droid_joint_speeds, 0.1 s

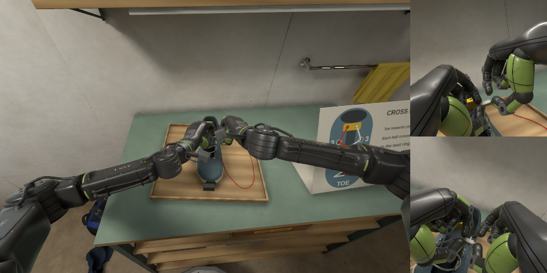R joints 73 40 -87 115 20 -59 95, 538 -45 141, 30 37 -88, 94 1 33, 4, tips 17 34 107, 18 60 108, 6 45 71, -10 40 64, -22 39 57. L joints 51 33 -74 110 -11 -44 100, 539 -24 138, 45 -59 -67, -82 3 -57, 0, tips 17 -37 107, 19 -53 108, 7 -45 62, -11 -43 56, -22 -42 51. Torso joints 382. Base. Camera 104 2 574, 71 1 -71, 2 -100 0

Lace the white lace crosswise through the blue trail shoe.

[-0.17, 0.25, 0.10, -0.15, 0.00, 0.78, 0.02, 0.97, 0.000, 0.000, 0.000, 0.000, 0.000, 0.000, 0.000, 0.000, 0.000, 0.000, 0.000, 0.000, 0.000, 0.000, 0.000, 0.03, -0.01, -0.05, 0.04, -0.03, -0.18, -0.11, 1.00, 0.000, 0.000, 0.000, 0.000, 0.000, 0.000, 0.000, 0.000, 0.000, 0.000, 0.000, 0.000, 0.000, 0.000, 0.000, 0.000, 0.000, 0.000, 0.00]
